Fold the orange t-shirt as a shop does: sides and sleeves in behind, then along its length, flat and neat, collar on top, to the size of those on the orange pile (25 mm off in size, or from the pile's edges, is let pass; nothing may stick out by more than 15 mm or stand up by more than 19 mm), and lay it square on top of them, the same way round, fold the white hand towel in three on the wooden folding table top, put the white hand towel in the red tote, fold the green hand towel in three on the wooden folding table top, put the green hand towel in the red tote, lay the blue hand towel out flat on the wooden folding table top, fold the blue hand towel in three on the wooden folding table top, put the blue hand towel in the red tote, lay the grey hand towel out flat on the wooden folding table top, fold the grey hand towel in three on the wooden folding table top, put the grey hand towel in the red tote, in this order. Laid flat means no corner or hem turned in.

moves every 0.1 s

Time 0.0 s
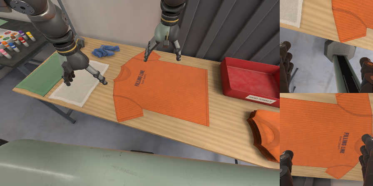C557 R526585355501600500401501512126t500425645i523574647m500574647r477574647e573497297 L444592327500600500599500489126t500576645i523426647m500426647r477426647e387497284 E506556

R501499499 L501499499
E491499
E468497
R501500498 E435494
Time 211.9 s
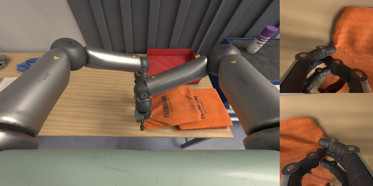C558 R504670311500600507400500498000t500488643i523495643m500505647r477493643e567564320 L502670345501600496600499502000t500505641i523508643m500492646r477506643e444559322 E500557

Lm500508497
L500499499t500496498i500496501m500507497r500497501
Lt500502501i500494502m500504499r500495502
Lt500506503i500493503m500501500r500494503
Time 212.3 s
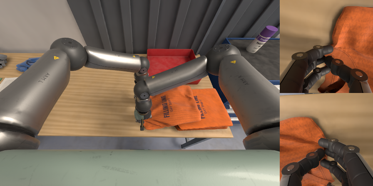C558 R504670311500600507400500498000t500488643i523495643m500505647r477493643e567564320 L502670345501600496600500502000t500506642i523502644m500492646r477502644e444559322 E500557

L499498499t500507503i500493503m500499500r500493503
R497499499 L498496499t500512503i500486503m500492501r500486503
R494499499 L496493500t500520502i500476502m500482501r500481502
R492499499 L494490501t500522501i500474500m500483500r500478500
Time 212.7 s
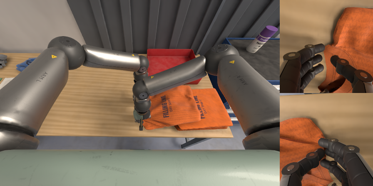C558 R503670311500600507400500498000t500488643i523495643m500505647r477493643e565564320 L501668345500600496600500502022t500521645i523483647m500481647r477486647e443558322 E500557

R490499500 L493489500i500480499m500484499r500483499
R489499500 L493488500r500486499
R490498499 L493488500
R490498499 L493489501r500495500
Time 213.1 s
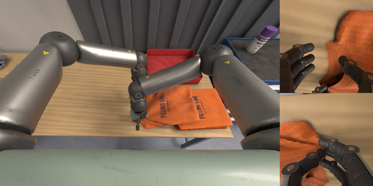C558 R499670311500600507400500498000t500488643i523495643m500505647r477493643e562564320 L499664346501600496600499502046t500533645i523469646m500469646r477470646e440555322 E500557

R488499500 L493491501
R487499499 L492494500
R486499499 L491497500
R486500499 L491498501
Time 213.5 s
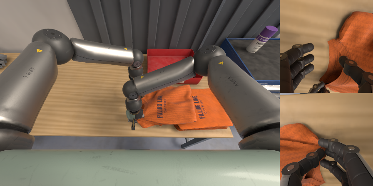C558 R494670311500600507400500498000t500488643i523495643m500505647r477493643e557565320 L495661346501600496600500502047t500533645i523468646m500469646r477468646e436553322 E500557

R486500499 L491498501
R487499499 L490498500
R488499499 L491498500
R490500499 L494498500
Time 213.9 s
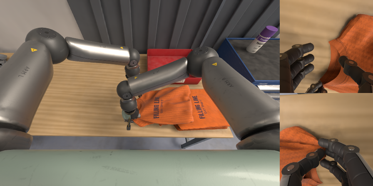C558 R487670311500600507400500498000t500488643i523495643m500505647r477493643e551566320 L491661347501600496600499502047t500533645i523468646m500469646r477468646e433552322 E500557

R493500499 L496498500
R498499500
hold
hold
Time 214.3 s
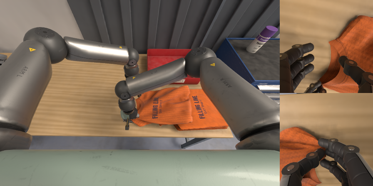C558 R486670312500600507400500498000t500488643i523495643m500505647r477493643e550566320 L490660347501600496600499502047t500533645i523468646m500469646r477468646e432552322 E500557

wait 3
L501500498
hold
hold
L501499499
hold
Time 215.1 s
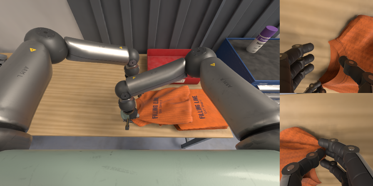C558 R486670312500600507400500498000t500488643i523495643m500505647r477493643e550566320 L490661347501600496600500502047t500533645i523468646m500469646r477468646e432552322 E500557

hold
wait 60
L505501499500501501500t500497499i500503500m500502500r500502500
L510503499500502501500i500501500m500501500r500501500
L514504498500504500500t500492499i500503500m500504500r500503500
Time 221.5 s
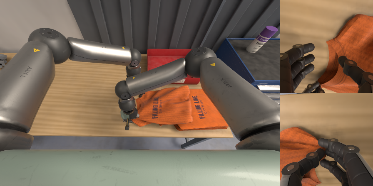C558 R486670312500600507400500498000t500488643i523495643m500505647r477493643e550566320 L493661347500600496600500500045t500532645i523469646m500470646r477469646e435553322 E500557

L517504498500505500500t500499500m500501500r500502500
L518504499501505500500t500496500i500503500m500502500r500503500
L518505498501506500500t500502500i500501500m500499500r500500501
L518506498500506500500
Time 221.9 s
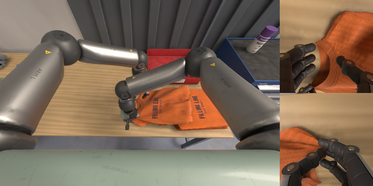C558 R486670312500600507400500498000t500488643i523495643m500505647r477493643e550566320 L500664347499600496600500492040t500528644i523472646m500471646r477472647e443554322 E500557

L518506498500505500500i500499500r500499500
L515507499500505500500
L512510499500504500500
L509512499
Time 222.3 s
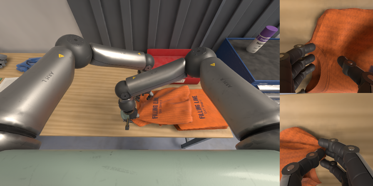C558 R486670312500600507400500498000t500488643i523495643m500505647r477493643e550566320 L506667347499600496599500485042t500530644i523471646m500470646r477471647e450557322 E500557

L505513499501501500500
L501512498
L500511499
L500506499
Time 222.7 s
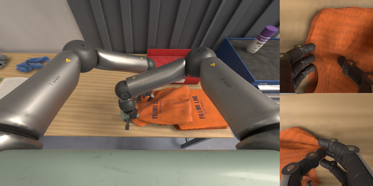C558 R486670312500600507400500498000t500488643i523495643m500505647r477493643e550566320 L508673347499600496599501484043t500531644i523471646m500470646r477471647e453561321 E500557

Lm500501500
L500499499
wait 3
L500500499
L499501499
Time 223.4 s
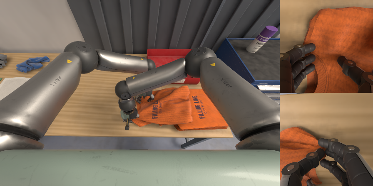C558 R486670312500600507400500498000t500488643i523495643m500505647r477493643e550566320 L508674347499600496599501484042t500531644i523471646m500471646r477471647e453561321 E500557

L499502498
L500502499
L500502499
L500502498t500500501
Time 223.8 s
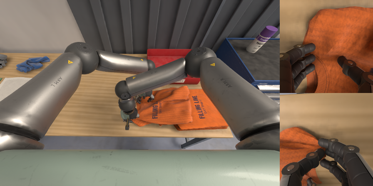C558 R486670312500600507400500498000t500488643i523495643m500505647r477493643e550566320 L508675347499600497599501484042t500531644i523471646m500471646r477471647e454562321 E500557

Li500500501
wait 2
Lm500499500
hold
Lt500501500
hold
Lm500500501
hold
Li500500501
Lt500499500i500501501m500502500r500501500
Lt500495500i500505500m500505500r500505500
Lm500506500
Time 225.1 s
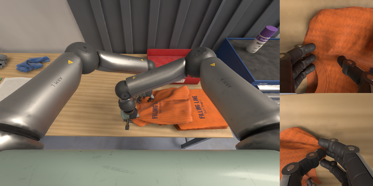C558 R486670312500600507400500498000t500488643i523495643m500505647r477493643e550566320 L508675347499600497599501484040t500530645i523472647m500473647r477472647e454562321 E500557

Lt500495500i500505500m500506500r500505500
Lt500495500i500505500m500506500r500505500
L500501499t500495500i500505500m500506500r500505500
Lt500495500i500505500m500506500r500505500
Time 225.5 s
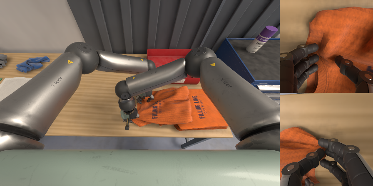C558 R486670312500600507400500498000t500488643i523495643m500505647r477493643e550566320 L508675347499600497599501484028t500525645i523477646m500479647r477478647e454562321 E500557

Lt500494500i500504500m500506500r500505500
L500502498t500494500i500504501m500506500r500505500
Lt500494500i500504501m500506500r500505500
Lt500494499i500505500m500507499r500505500
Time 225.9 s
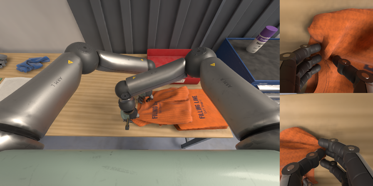C558 R486670312500600507400500498000t500488643i523495643m500505647r477493643e550566320 L508675347499600497599501484019t500520645i523481647m500484647r477483647e454562321 E500557

Lt500494499i500506500m500507499r500505500
Lt500494499i500505500m500507499r500505500
L500501498t500494500i500505500m500506500r500505500
Li500505500m500506499r500506500
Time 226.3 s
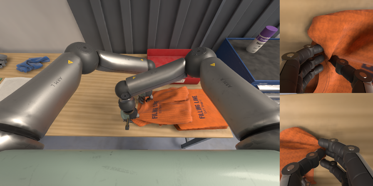C558 R486670312500600507400500498000t500488643i523495643m500505647r477493643e550566320 L508675347499600497599501484010t500516645i523487647m500489647r477489647e454562321 E500557

Lt500494500i500505500m500507499r500506500
L499502499t500498499i500505500m500507499r500506499
L499502499i500505500m500507499r500506499
Li500505500m500502499r500506500
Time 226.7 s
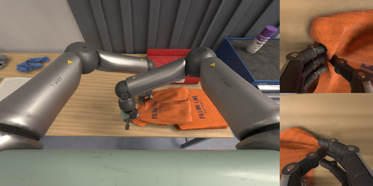C558 R486670312500600507400500498000t500488643i523495643m500505647r477493643e550566320 L508675347499600497599501484006t500515646i523493647m500492648r477495647e453562321 E500557

Li500505500r500505500
Li500505500
Lt500496499i500501500m500503499r500502499
L500501498t500491497i500503499m500507498r500504498
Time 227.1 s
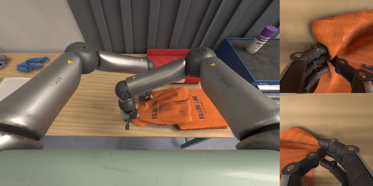C558 R486670312500600507400500498000t500488643i523495643m500505647r477493643e550566320 L508675347499600497599501484006t500515645i523497647m500492647r477499647e454562321 E500557

Lt500485494i500505497m500509497r500507497
Lt500484493i500506497m500510496r500507497
L500502499t500485493i500505497r500506497
Li500504498
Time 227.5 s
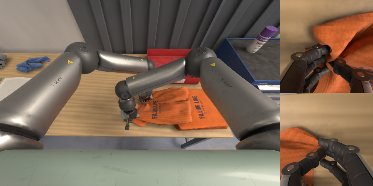C558 R486670312500600507400500498000t500488643i523495643m500505647r477493643e550566320 L508675347499600496599501484002t500512644i523501644m500492647r477503645e454562321 E500557

Lm500511496
hold
hold
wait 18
R500498500 L492497500500499500500
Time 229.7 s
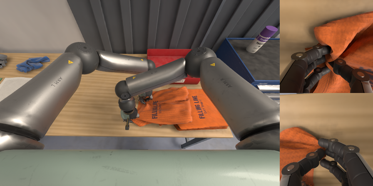C558 R486670312500600507400500498000t500488643i523495643m500505647r477493643e550566320 L508675347499600496599501484002t500511644i523502644m500492647r477503645e454562321 E500557

R499497500 L484493501500498501500
R497496499 L478489503500496501500
R494495498 L476487503500495501500
R489494499500500502500 L472487504500496502500
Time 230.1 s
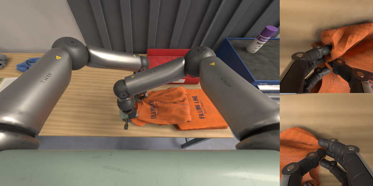C558 R484668312500600507400500498000t500488643i523495643m500505647r477493643e549565320 L498670348497600496599502490001t500510644i523503644m500491648r477504644e446559322 E500557

R484494500500500504500e495496500 L471488504500496504500
R480493501500500505500 L470489504500496505500
R477493502500500506500 L470490504500497505500
R473493502500500506500 L469492504500497505500
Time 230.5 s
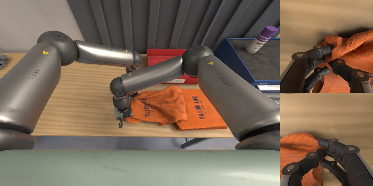C558 R475666313492599507400492498000t500488643i523495643m500505647r477493643e547564320 L485666351491600496599509495001t500510644i523503643m500491648r477504644e439554322 E500557

R471493501500500506500 L469493504500497505500
R470493501500500507500 L468493504500497505500
R471494502500500507500 L469495503500498505500
R471495502500500507500 L470496503500499505500
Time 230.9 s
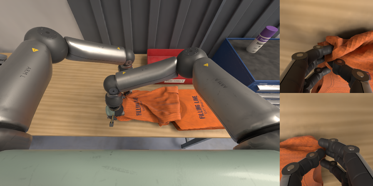C558 R461663314482598506402482498000t500488643i523495643m500505647r477493643e542566319 L471664353484599496599516499001t500510644i523503643m500491648r477504644e433552322 E500557

R471496502500500507500 L470496503500500505500
R471497502500500507500e489502497 L471497502500500505500
R473498502500500507500 L472498501500500505500
R477498501501500506500 L476498501500500504500
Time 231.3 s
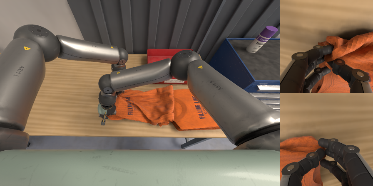C558 R450662315474596506403474498000t500488643i523495643m500505647r477493643e538567317 L460663354478597496598522499001t500510644i523503643m500491648r477504644e428550321 E500557

R481498500500500504500 L481498501
R490498500500500502500 L489498500500500501500
hold
R501499499
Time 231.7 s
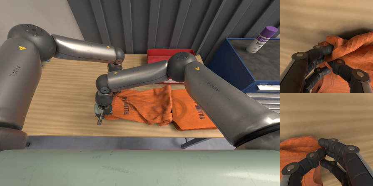C558 R445662316471595506404471498000t500488643i523495643m500505647r477493643e536568316 L454663354476597495597524499001t500510644i523503643m500491648r477504644e425549321 E500557

hold
hold
hold
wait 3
R495499499500500502500 L501499500
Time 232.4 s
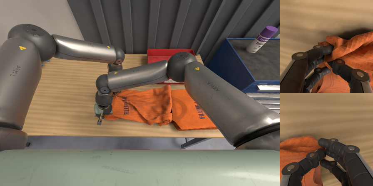C558 R444662316470595506405470498000t500488643i523495643m500505647r477493643e535568316 L454663354476597495597524499001t500510644i523503643m500491648r477504644e425549321 E500557

R489499499500500504500 L501499501
R486499499500500504500
R487499499500500504500 L501499500
R493499499 L501499500
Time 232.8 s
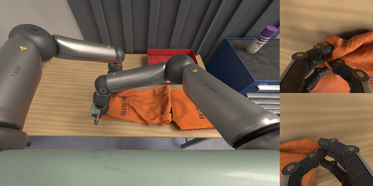C558 R439662316465593506406465498000t500488643i523495643m500505647r477493643e534570316 L454663355476597495597524499001t500510644i523503643m500491648r477504644e426549321 E500557

hold
hold
R501499499
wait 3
B500502500
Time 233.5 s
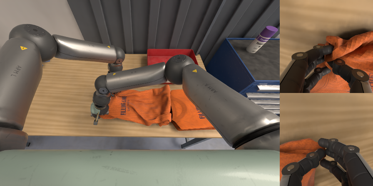C558 R438662316465593506406465498000t500488643i523495643m500505647r477493643e534570315 L454663355476597495597524499001t500510644i523503643m500491648r477504644e426549321 E500557

B501509500
B501520500
B502530499
B502539499
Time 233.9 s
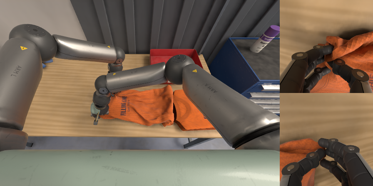C558 R438662316464593506407464498000t500488643i523495643m500505647r477493643e532570316 L453662355475597495597525499001t500510644i523503643m500491648r477504644e424549321 E500557

B503547499
B503553499
B504558499
B504561499
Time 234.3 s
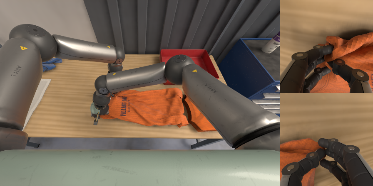C558 R438662316465593506406465498000t500488643i523495643m500505647r477493643e533570316 L454663355476597495597524499001t500510644i523503643m500491648r477504644e425549321 E500557

B504562499
B503562499
B503561499
B504557498
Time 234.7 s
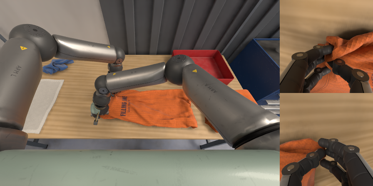C558 R439662316465593506406465498000t500488643i523495643m500505647r477493643e534570315 L454663355476597495597524499001t500510644i523503643m500491648r477504644e426549321 E500557

B504552499
B503545499
B502538499
B501528499
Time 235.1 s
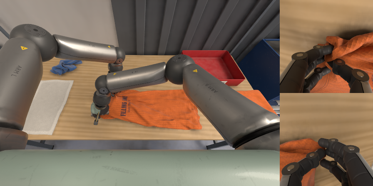C558 R439662316465593506406465498000t500488643i523495643m500505647r477493643e537570315 L455663355476597495597524499001t500510644i523503643m500491648r477504644e429549321 E500557

B501519500
hold
hold
hold
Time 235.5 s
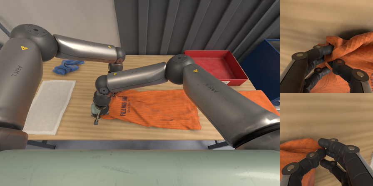C558 R439662316465593506406465498000t500488643i523495643m500505647r477493643e535570316 L455663355476597495597524499001t500510644i523503643m500491648r477504644e426549321 E500557

hold
hold
hold
hold
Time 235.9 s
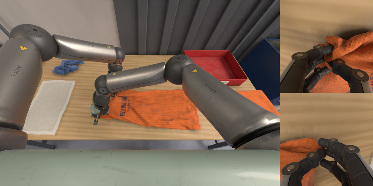C558 R438662316465593506406465498000t500488643i523495643m500505647r477493643e534570315 L454663355476597495597524499001t500510644i523503643m500491648r477504644e426549321 E500557

hold
hold
hold
B500507500
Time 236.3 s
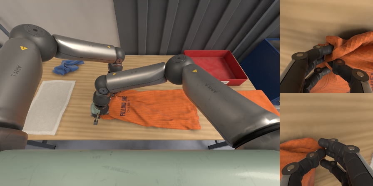C558 R438662316465593506406465498000t500488643i523495643m500505647r477493643e534570315 L454663355476597495597524499001t500510644i523503643m500491648r477504644e426549321 E500557

B500520501
B500534501
B500545501
B500549502
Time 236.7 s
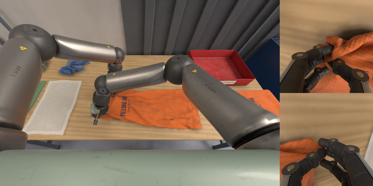C558 R437662316464593506407464498000t500488643i523495643m500505647r477493643e532570315 L453663355475597495597525499001t500510644i523503643m500491648r477504644e424549321 E500557

B500546502
B500535501
B500521500
hold
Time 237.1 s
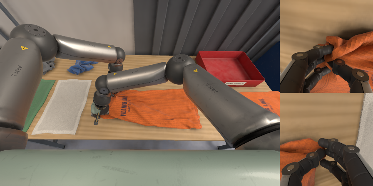C558 R440662316465594506406465498000t500488643i523495643m500505647r477493643e537570316 L456663355476597495597524499001t500510644i523503643m500491648r477504644e429549321 E500557

hold
hold
hold
hold
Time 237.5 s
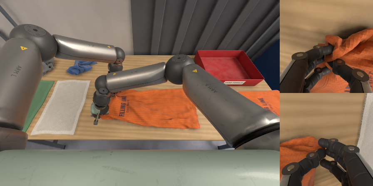C558 R438662316464593506407464498000t500488643i523495643m500505647r477493643e533570316 L454663355476597495597524499001t500510644i523503643m500491648r477504644e425549321 E500557

hold
hold
hold
hold
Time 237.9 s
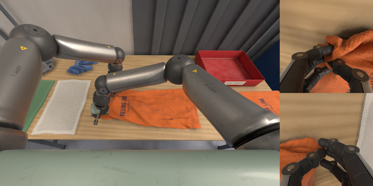C558 R439662316465593506406465498000t500488643i523495643m500505647r477493643e534570315 L454663355476597495597524499001t500510644i523503643m500491648r477504644e426549321 E500557

hold
hold
R500502499 L500502498500500499500
R500505499500500499500 L500504497500500498500
